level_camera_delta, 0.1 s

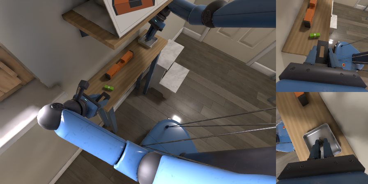R 130 560 725, -40 86 -31, -60 1 80, 15. L -114 526 233, 39 72 57, 83 0 -56, 36. Base. Camera 1394, 9 88 47, 99 -10 0

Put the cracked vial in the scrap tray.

R500506501501499501517 L500500500500500500491 B500500500
